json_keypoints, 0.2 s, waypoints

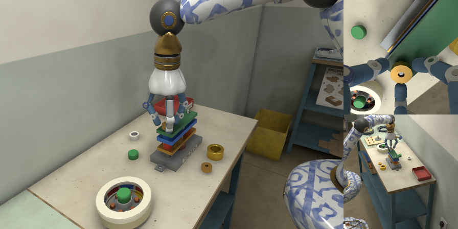R 533 167 125, 1 0 -100, -99 -17 -1, 36, tips 0 -26 146, 22 13 146, -22 13 146. Base. Camera 252 610 431, 46 -75 -47, -86 -52 0
{"arm": {"points": [531.4, 167.5, 245.4, 560.2, 171.6, 125.7, 505.5, 162.2, 125.1], "thumb": [0.0, -25.7, 145.9], "index": [22.0, 13.3, 145.7], "middle": [-22.5, 12.9, 145.8]}, "base": [0.0, 0.0, 0.000]}

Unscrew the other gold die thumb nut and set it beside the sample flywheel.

{"arm": {"points": [531.7, 168.1, 245.9, 560.1, 158.0, 126.2, 505.0, 175.5, 125.6], "thumb": [0.0, -27.4, 146.4], "index": [22.5, 13.5, 145.8], "middle": [-23.4, 13.9, 146.7]}, "base": [0.0, -0.1, 0.000]}
